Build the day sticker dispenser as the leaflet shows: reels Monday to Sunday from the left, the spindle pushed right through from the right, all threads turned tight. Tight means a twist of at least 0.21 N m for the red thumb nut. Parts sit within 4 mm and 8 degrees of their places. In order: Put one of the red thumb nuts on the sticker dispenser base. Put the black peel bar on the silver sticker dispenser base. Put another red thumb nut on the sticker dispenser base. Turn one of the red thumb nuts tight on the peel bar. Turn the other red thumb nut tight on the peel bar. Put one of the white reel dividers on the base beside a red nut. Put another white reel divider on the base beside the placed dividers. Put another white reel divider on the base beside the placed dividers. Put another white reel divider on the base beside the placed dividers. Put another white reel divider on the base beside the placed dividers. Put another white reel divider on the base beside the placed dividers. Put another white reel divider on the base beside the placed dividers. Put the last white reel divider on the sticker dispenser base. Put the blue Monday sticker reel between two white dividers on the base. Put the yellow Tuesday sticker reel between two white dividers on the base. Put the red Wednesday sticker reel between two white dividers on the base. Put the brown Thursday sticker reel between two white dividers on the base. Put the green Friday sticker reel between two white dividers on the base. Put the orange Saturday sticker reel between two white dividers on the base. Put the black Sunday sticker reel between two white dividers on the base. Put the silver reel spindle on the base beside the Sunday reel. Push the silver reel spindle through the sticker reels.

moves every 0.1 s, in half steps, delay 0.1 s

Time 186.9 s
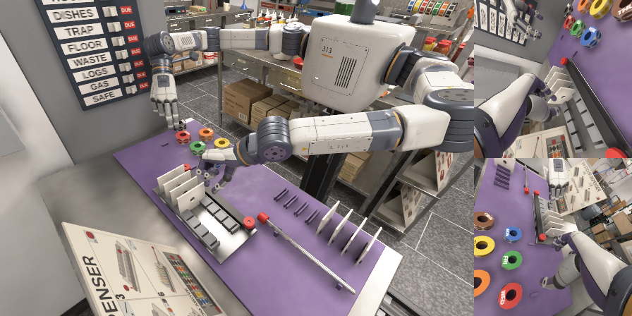C541 R453605415500600500521500402072t515503624i523590625m507590626r490540566l479539560e476568513 L495614350465590474572508431005t515468625i516439625m506456574r490459566l479461559e607555338

L619504486499502496500
L622502488499500496500
L621502486499502496500
L621502486497502496500e610496490
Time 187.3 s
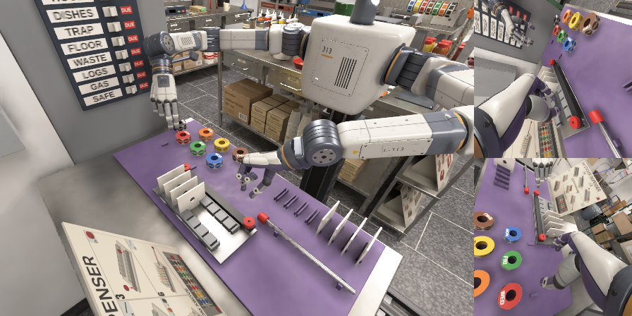C541 R453605416500600500521500402072t515503624i523590625m507590626r490540566l479539560e476568513 L519615348466590473572506430005t515468625i516439625m506456574r490460566l478461559e629551333

L621504484497502496500e613496498
L619502486499502494500
L619504486
L621502484499502496500
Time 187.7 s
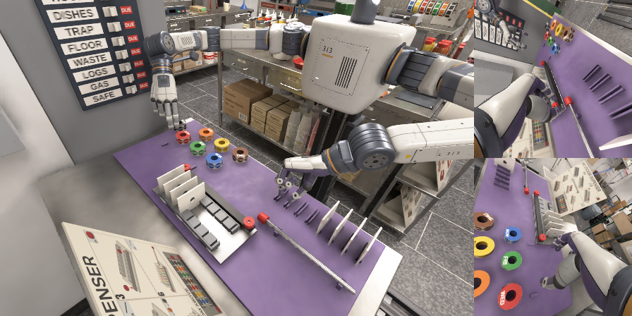C541 R453605415500600500521500402072t515503624i523590625m507590626r490540566l479539560e476568513 L543615345468591472571503430005t515468625i516439625m506456574r490460566l478461559e652552334

L621504484497500496500
L607514486497500496500
L583534489
L552550493499502496500e542514517
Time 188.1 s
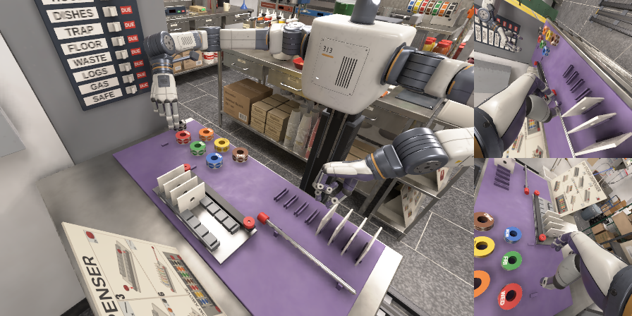C541 R453605415500600500521500402072t515503624i523590625m507590626r490540566l479539560e476568513 L562617342469590471571501429005t515468625i516439625m506456574r490460566l478461559e670555338

L524556496e511508504
L506544499
L500524500
L500506500
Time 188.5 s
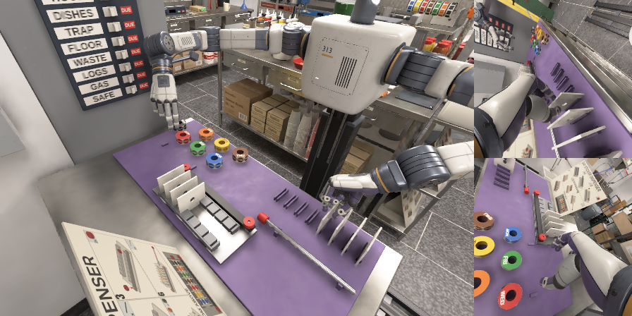C541 R453605415500600500521500402072t515503624i523590625m507590626r490540566l479539560e476568513 L567627342470591471570500429005t515468625i516439625m506456574r490460566l478461559e674558340

hold
hold
Lt499494500i500505500
hold
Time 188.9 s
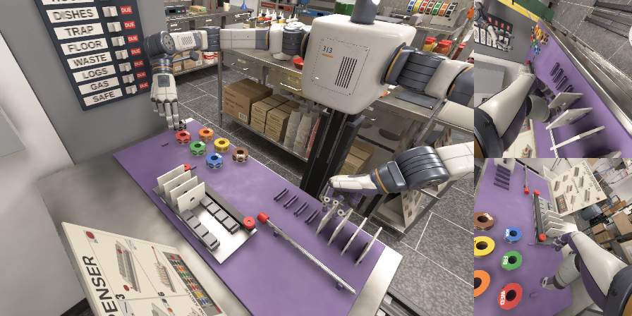C541 R453605415500600500521500402072t515503624i523590625m507590626r490540566l479539560e476568513 L567627342470591471570500429004t515467625i516440626m506456574r490460566l478461559e674558340

Lt500494500i501505500
Lt501495500i501506500
L500494500t500495500
L494470499500500502500t500498499
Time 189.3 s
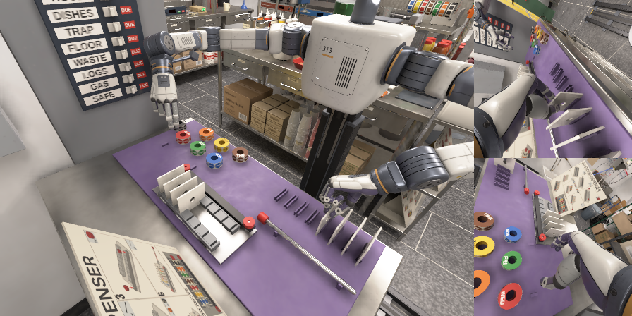C541 R453605415500600500521500402072t515503624i523590625m507590626r490540566l479539560e476568513 L567627342470591471570500429000t515461625i516445626m506456574r490460566l478461559e674558340

L482444499503500504500t501494497i501506497m500500499r500500499l501500499
L451436499508500509500t501490496i501510496m500500497r500500497l501500497
L420448498514498512500t501489496
L398468498517498517500m500500497r500500497e422492472
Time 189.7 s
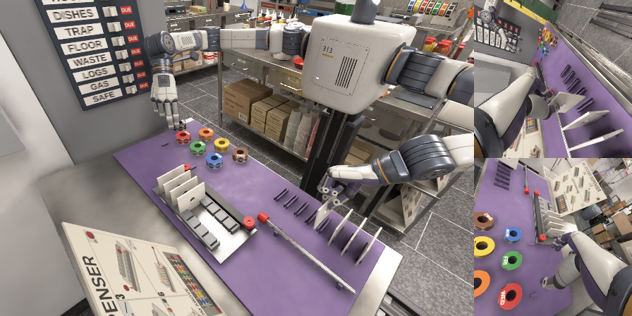C541 R453605416499600500521500402072t515503624i523590625m507590626r490540566l479539560e476568513 L561617342467591474570505429000t515461624i516446626m506456573r490460564l479461558e673557340

L388484498520498519500i502510496m500500497r500500497l501499497
L386494499520498519500m500500497
L388494498518498519500m500500497r500500497
L390494498518498521500m500500497r500500497l500500498
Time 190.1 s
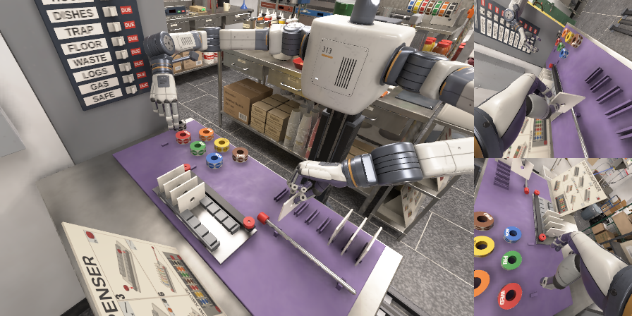C541 R453605415500600500521500402072t515503624i523590625m507590626r490540566l479539560e476568513 L535613342455588487569525432000t515460624i517446625m507456569r490460561l479460554e652559333

L390494498518498521500
L388494498520498519500m500500497r500499497l500500498e412550498
L388494498518498519500e409556504
L386494499518498521500t502490497m500500497l500499499e411572514
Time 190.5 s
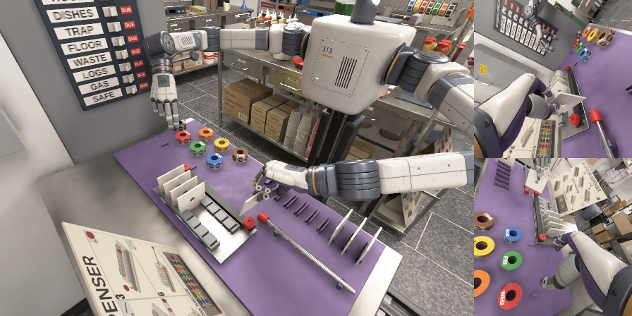C541 R453605415500600500521500402072t515503624i523590625m507590626r490540566l479539560e476568513 L513611342444583497566542438000t515460624i517446625m507456565r490459557l479460552e634569332

L388498500518496521500e411586524
L394508499518496519500m500499498r499499499l500499499e406582533
L404522499515498518500e411584545
L433538500510498512500e432572541
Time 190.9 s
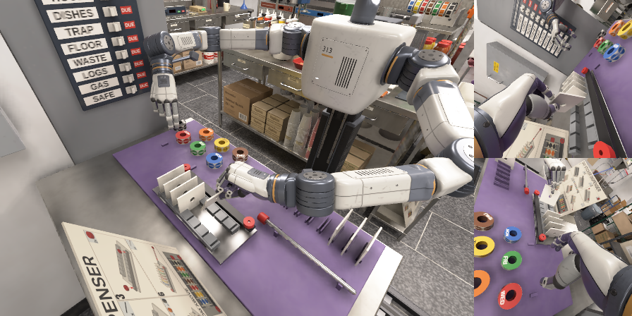C541 R453605415500600500521500402072t515503624i523590625m507590626r490540566l479539560e476568513 L491612342434575507560558445000t515460624i517446625m507455563r490458556l478459551e615585339

L465546500505498507500r500498499l500499500
L489532498
L498516498
hold
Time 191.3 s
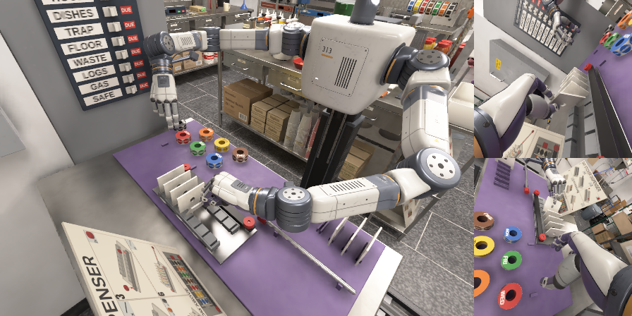C541 R453605415500600500521500402072t515503624i523590625m507590626r490540566l479539560e476568513 L486619342432573508559561447000t515460624i517446625m507455563r490457556l478458551e610592343

hold
hold
L500500500
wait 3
L502508500504498501500
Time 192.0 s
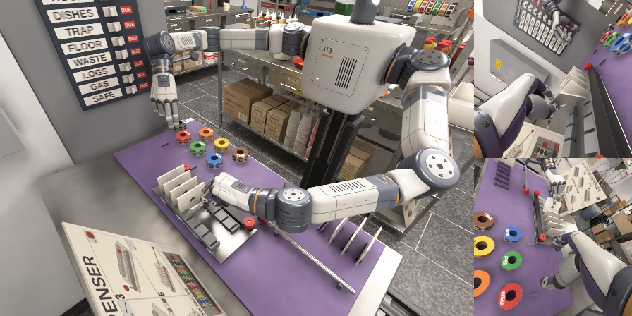C541 R453605415500600500521500402072t515503624i523590625m507590626r490540566l479539560e476568513 L486619342432573508559561447000t515460624i517446625m507455563r490457556l478458551e610593343

L504516497507496503500
L504516497e506522509
L502510498502498502500e502520510
L500506500
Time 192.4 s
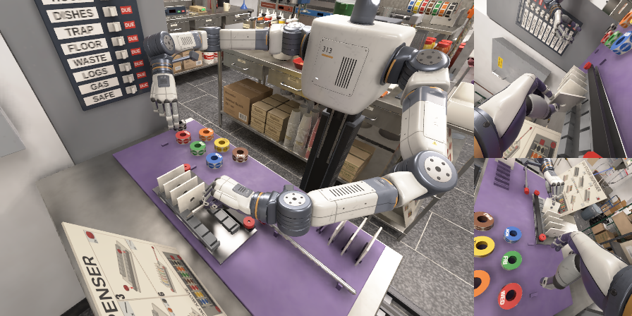C541 R453605415500600500521500402072t515503624i523590625m507590626r490540566l479539560e476568513 L487622341431571508559563450000t515460624i517446625m507455563r490457556l478458551e611596345

L502506500
L502504498
L504504497
L502504498
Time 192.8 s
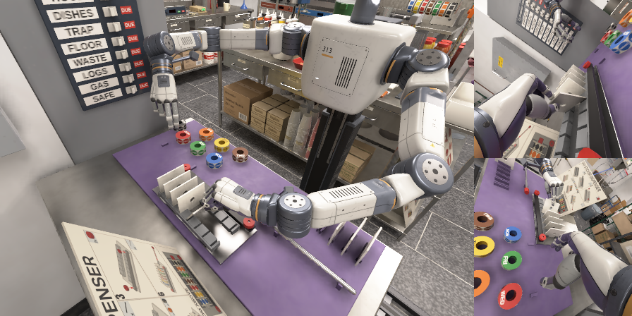C541 R453605415500600500521500402072t515503624i523590625m507590626r490540566l479539560e476568513 L487623341430571509559564450000t515460624i517446625m507455563r490457556l478458551e611597345

L502504498
hold
L500502500498500498500
L493498507490500490500
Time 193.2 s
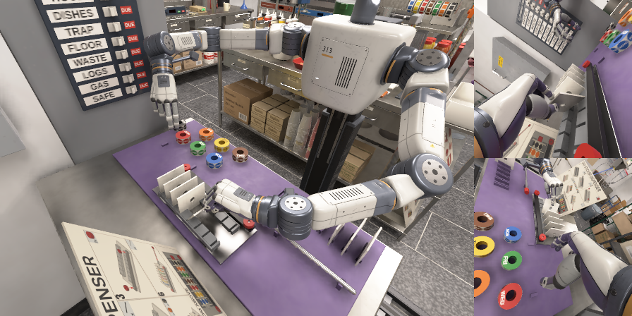C541 R453605415500600500521500402072t515503624i523590625m507590626r490540566l479539560e476568513 L487623341430571509559564450000t515460624i517446625m507455563r490457556l478458551e611598345

L488492512482500481500
L485492517475500476500
L485494517473500474500
L483496517473500474500
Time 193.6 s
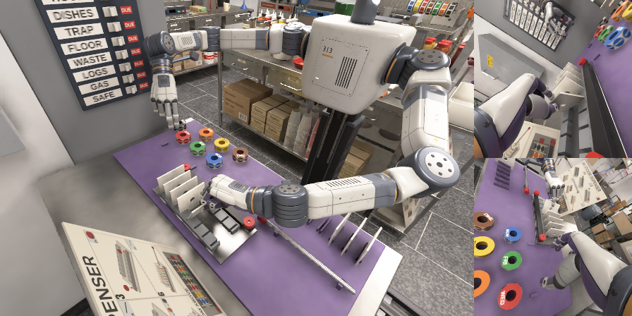C541 R453605415500600500521500402072t515503624i523590625m507590626r490540566l479539560e476568513 L485622343440580499566549443000t515460624i517446625m507455563r490457556l478458551e608587342

L484498515477500476500
L490500510485500484500
hold
hold
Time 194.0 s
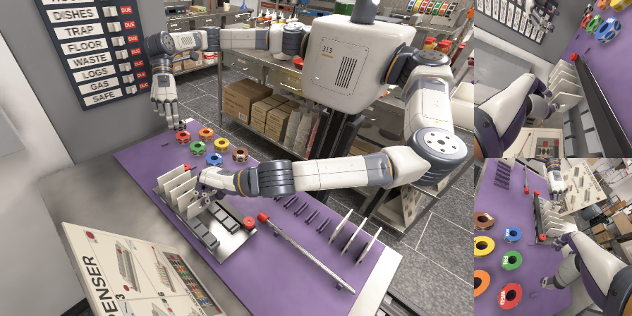C541 R453605416500600500521500402072t515503624i523590625m507590626r490540566l479539560e476568513 L483622345451586488571532437000t515460624i517446625m507455563r490457556l478458551e603578341

hold
L493504505492500491500e482472503
L488508510483500483500
L484510513480500479500
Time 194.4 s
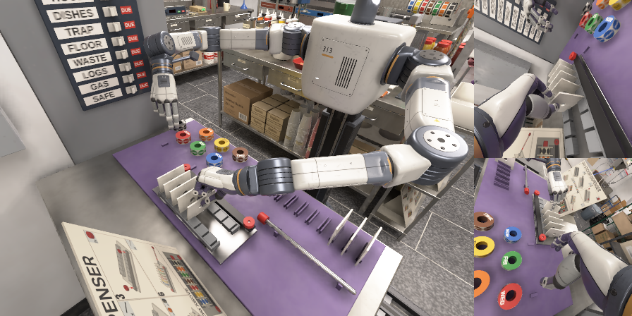C541 R453605415499600500521500402072t515503624i523590625m507590626r490540566l479539560e476568513 L483622346454587485572527436000t515460624i517446625m507455563r490457556l478458551e600573342

L488510510483500485500
L495506505490500492500
L500504502
hold
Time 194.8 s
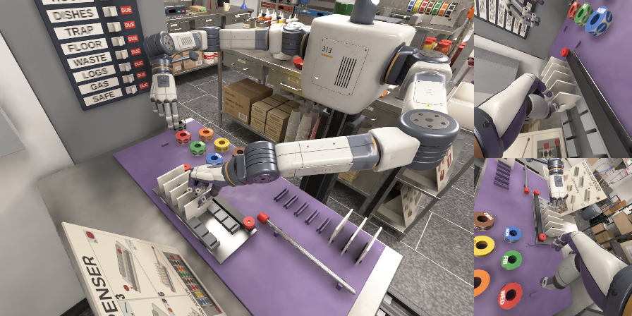C541 R453605416500600500521500402072t515503624i523590625m507590626r490540566l479539560e476568513 L481624347462589476574514434000t515460624i517446625m507455563r490457556l478458551e596569344

L500502500
hold
hold
Lt501495498i500505498
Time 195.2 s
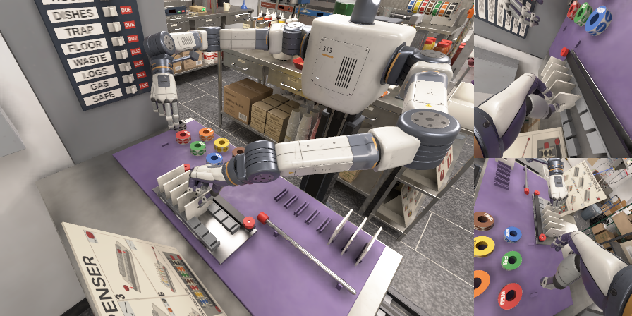C541 R453605415500600500521500402072t515503624i523590625m507590626r490540566l479539560e476568513 L481624347462589476574514434000t515460624i517446625m507455563r490457556l478458551e596569344

Lt501500500i500501500
Lt500502500i500498500
Lt500504500i500496500
Lt500506500i499494500m500500502r500501502l500501501
Lt500506500i499494500m500500504r500504504l501502505
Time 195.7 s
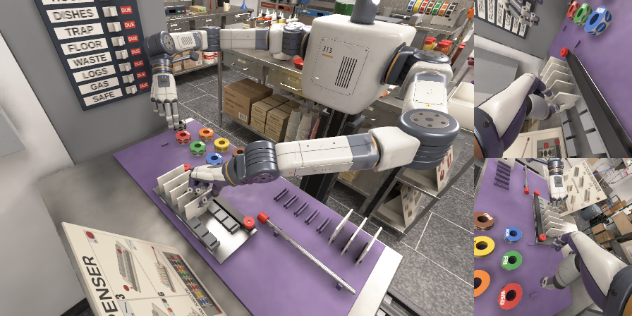C541 R453605415500600500521500402072t515503624i523590625m507590626r490540566l479539560e476568513 L481625347462590476574514434000t515464624i516442625m507455563r490457556l478458551e596569344

Lt500504500i499497500m500501504r500501505l500501503
Lm500501507r500501503l501501506
L504482499m500500504r500499505l500501504
L510452498m500499504
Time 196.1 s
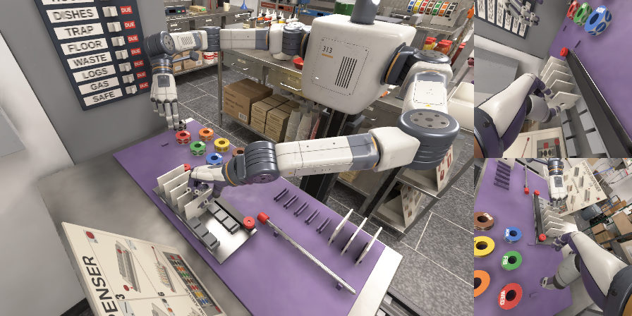C541 R453605415500600500521500402072t515503624i523590625m507590626r490540566l479539560e476568513 L481624347462590476574514434005t515467624i515439626m507456570r490459561l478460557e596569343

L536438495500500498500m500500502l500501502e535454477
L575454490497502496500m499500502r500500502e570452463
L609480486497502496500l501500501e596464458
L621494482497504496500m500500502r500501501e609474462
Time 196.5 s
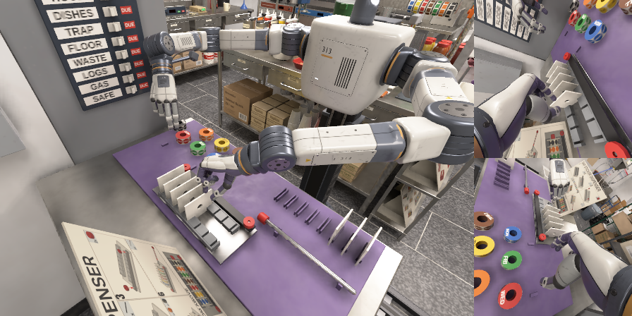C541 R453605416500600500521500402072t515503624i523590625m507590626r490540566l479539560e476568513 L494615345463590475574512434005t515468624i515439626m506456572r490459565l478461559e609560337

L623502484497504494500r500501501
L621504484
L621502486497502494500
L619502484497502494500e613492494
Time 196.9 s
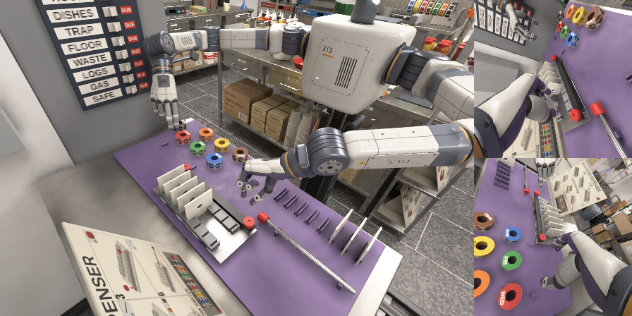C541 R453605415500600500521500402072t515503624i523590625m507590626r490540566l479539560e476568513 L519615342465590474573508432005t515468624i515439626m507456574r490460566l479461559e631557332

L621502484497504494500e614494501
L621504484499504494500e613502508
L621502484499504494500e617508515
L621502484497504494500e616504523
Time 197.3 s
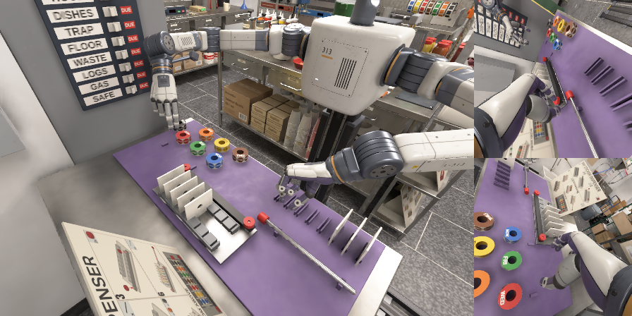C541 R453605415500600500521500402072t515503624i523590625m507590626r490540566l479539560e476568513 L543615339467590473572505430005t515468624i515439626m507456574r490460566l479461559e654557334

L623504484497502494500
L619502484497502494500
L607514484497502494500
L585534488
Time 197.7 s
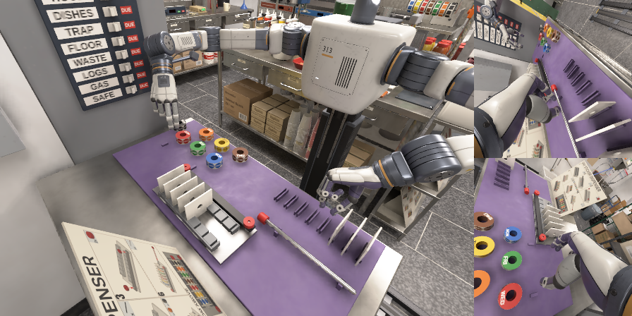C541 R453605415500600500521500402072t515503624i523590625m507590626r490540566l479539560e476568513 L566616336469591471571501429005t515468624i515439626m507456574r490460566l479461559e676559341

L555550492499502496500
L524554496
L506544497
L500524500
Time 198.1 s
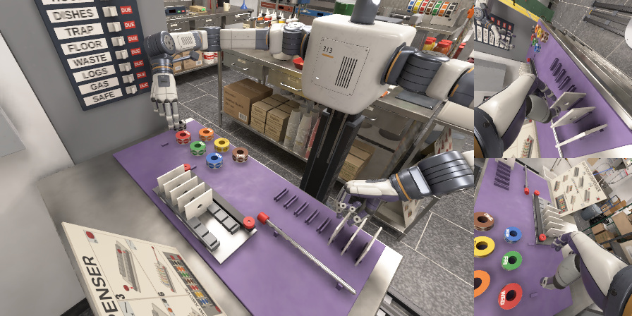C541 R453605415500600500521500402072t515503624i523590625m507590626r490540566l479539560e476568513 L574626335471591471570500429005t515468624i515439626m507456574r490460566l479461560e680562343

hold
L500500500
hold
hold
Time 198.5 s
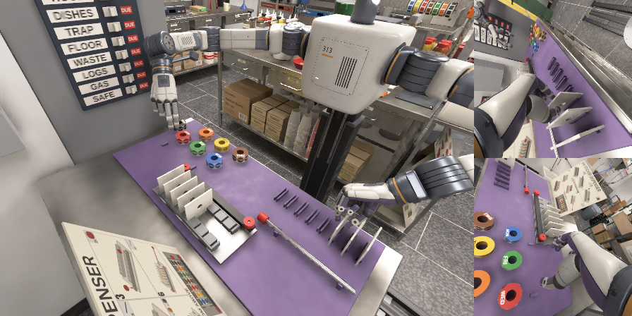C541 R453605416500600500521500402072t515503624i523590625m507590626r490540566l479539560e476568513 L574627335471591471570500429005t515468624i515439626m507456574r490460566l479461560e680562343

hold
hold
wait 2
Lt500496500i500505500
L498500498
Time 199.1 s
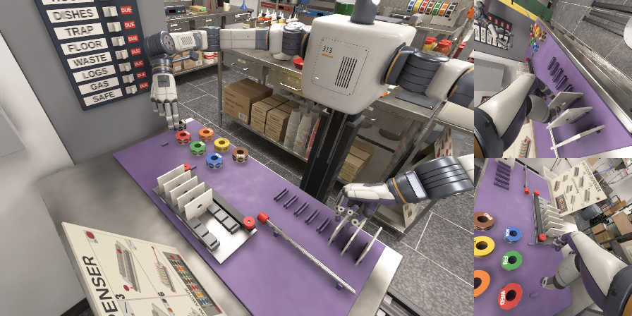C541 R453605415500600500521500402072t515503624i523590625m507590626r490540566l479539560e476568513 L574627335471591471570500429005t515468624i515439626m507456574r490460566l479461559e680562343

Li501506500
L500500500t500496500i501506500
Lt500496500i501506500
Lt500496500
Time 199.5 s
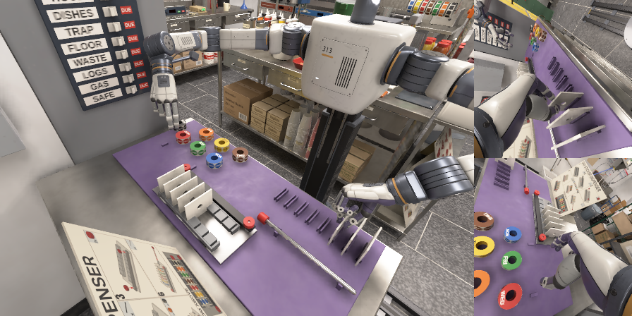C541 R453605415500600500521500402072t515503624i523590625m507590626r490540566l479539560e476568513 L573627335471591471570500429000t515463624i516446626m507456574r490460566l479461559e680562343

L494486499500500502500t501499499
L486458499503500504500t501494498i501507498m500501499r500500499l500500499
L459446499507500507500t501489496i501510496m500500497r500500497l500500497
L427456499512498512500l501500497e450490473
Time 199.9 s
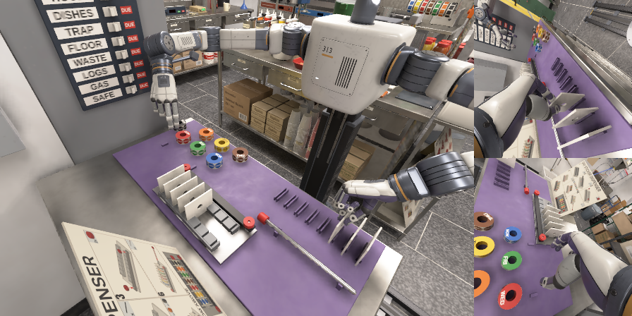C541 R453605415500600500521500402072t515503624i523590625m507590626r490540566l479539560e476568513 L570620335468591472570503429000t515463624i517449626m507456573r490460565l479461559e679561342

L400474500517498517500t502488496i502510496m500500497r500500497e426496463
L390484498520498519500m500500497r500500497l501499497e419504466
L388490500520498519500m500500497e415516471
L388488500518496519500t502490497m500500497r500500497e414520475
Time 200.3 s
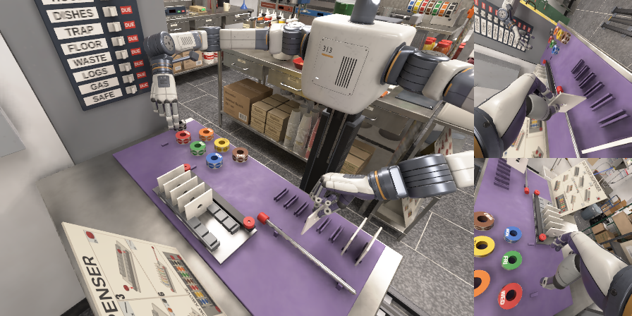C541 R453605415500600500521500402072t515503624i523590625m507590626r490540566l479539560e476568513 L549616335458589484570520431000t515462624i517448626m507456569r490460561l479460555e663562336

L391488502518496519500m500500497r500500497l500500498e415530481
L390488500518496521500e418536486
L390490500518498521500m500500497r500499497l500500498e413542492
L390490500518498519500e416552499
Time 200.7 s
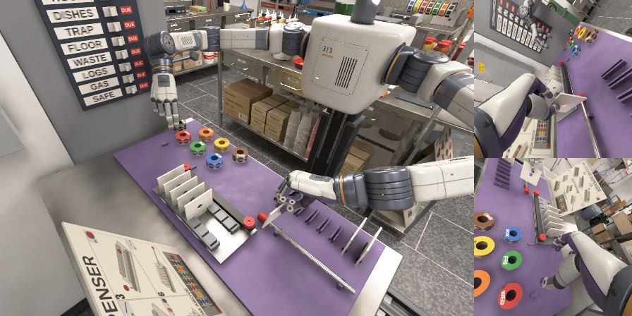C541 R453605415500600500521500402072t515503624i523590625m507590626r490540566l479539560e476568513 L526614335447585494567538436000t515462624i517448626m507456566r490460558l479460553e646568333

L390488500520498519500e412562506
L390488500520496519500m500499498r499499499l500499499e407572515
L392496499518496521500e407578525
L396510501516496519500e405580536
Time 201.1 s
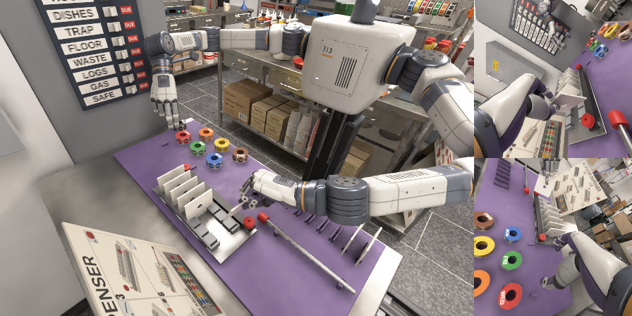C541 R453605415499600500521500402072t515503624i523590625m507590626r490540566l479539560e476568513 L504611336437577504562554444000t515462624i517448626m507455563r490459557l479459551e627582335

L421526500513498516500r500498499l500499499e421568537
L451540501508498509500e447558534
L480540500503498506500e474546525
L494524501
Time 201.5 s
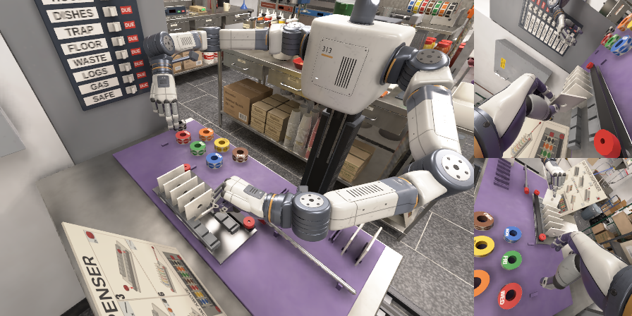C541 R453605415500600500521500402072t515503624i523590625m507590626r490540566l479539560e476568513 L492618336431572508559562448000t515462624i517448626m507455563r490457556l478458551e615594342

L498508498
L498502500
hold
hold
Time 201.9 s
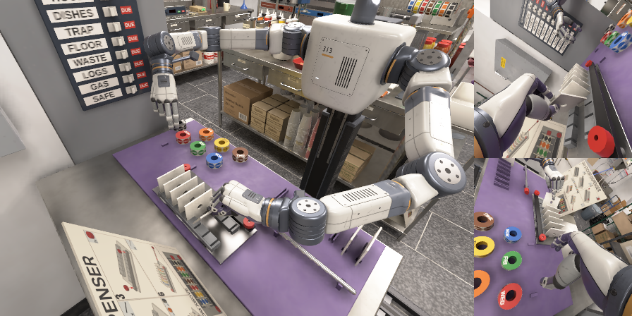C541 R453605415500600500521500402072t515503624i523590625m507590626r490540566l479539560e476568513 L492619336431572508559562448000t515462624i517448626m507455563r490457556l478458551e614595343

hold
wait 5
L502498502
hold
hold
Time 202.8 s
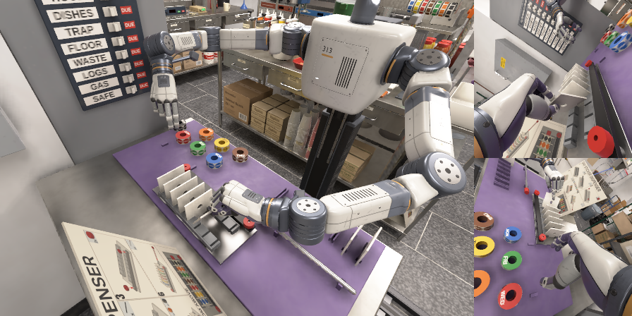C541 R453605415500600500521500402072t515503624i523590625m507590626r490540566l479539560e476568513 L492619336431572508559562448000t515462624i517448626m507455563r490457556l478458551e615595342

hold
L500510498504496497500t503489497i501510497
L499516496508492497500
L499516496
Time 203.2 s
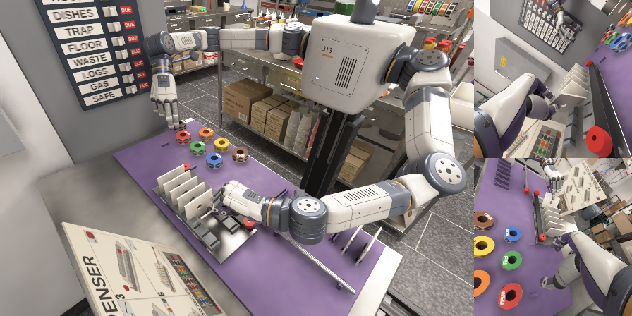C541 R453605415500600500521500402072t515503624i523590625m507590626r490540566l479539560e476568513 L492621336431572508561563451000t515462624i516448626m507455563r490457556l478458551e615595343

L500510498
L500506500
L502506500
L502504498
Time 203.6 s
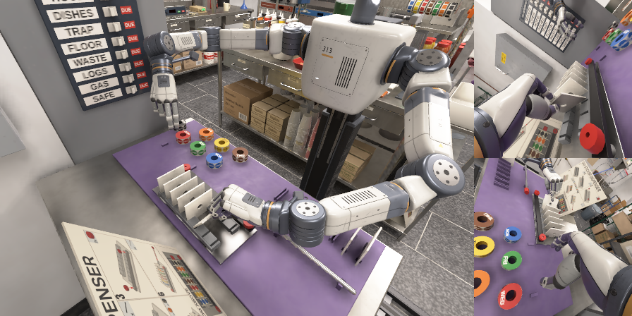C541 R453605415500600500521500402072t515503624i523590625m507590626r490540566l479539560e476568513 L492622335431572508561563452000t515462624i517448626m507455563r490457556l478458551e615596343

L502504498
L502504498
L504504497
hold
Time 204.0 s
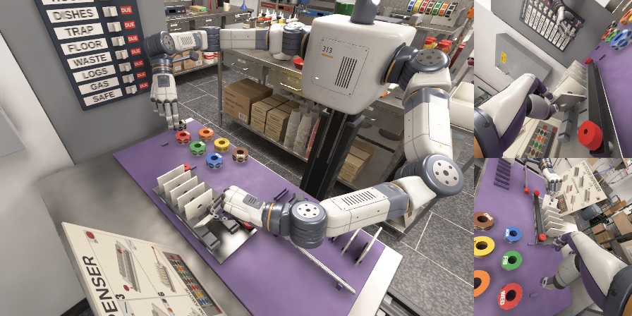C541 R453605415500600500521500402072t515503624i523590625m507590626r490540566l479539560e476568513 L492623335431572508561563452000t515462624i517448626m507455563r490457556l478458551e615597343

L500502500500500498500
L493498507492500489500
L488494512482500481500
L485492517475500476500
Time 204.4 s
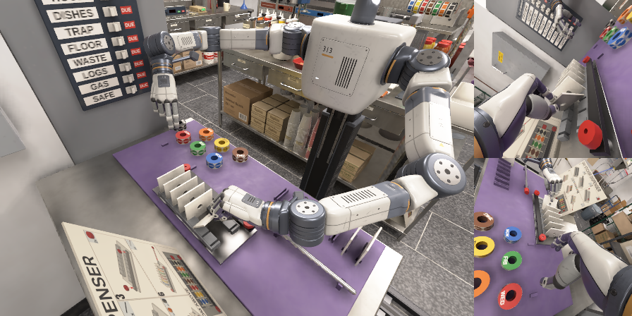C541 R453605415500600500521500402072t515503624i523590625m507590626r490540566l479539560e476568513 L492623336436577504565556449000t515462625i517448626m507455563r490457556l478458551e614593342

L483496517473500474500e476428482
L483496517473500474500e471424487
L484498515475500476500e470430493
L492500510485500484500e479456498
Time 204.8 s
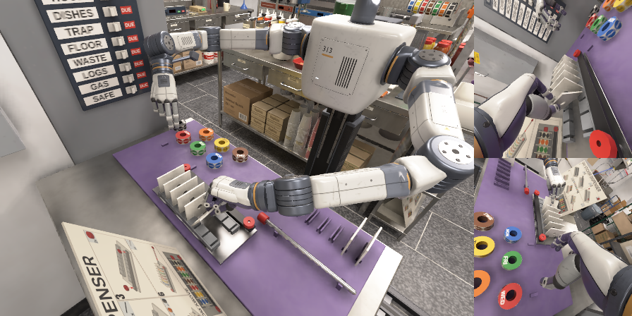C541 R453605415500600500521500402072t515503624i523590625m507590626r490540566l479539560e476568513 L489622339450586489573535441000t516463625i517448626m507455563r490457556l478458551e609579339

L496502503
hold
hold
L502496498502500502500
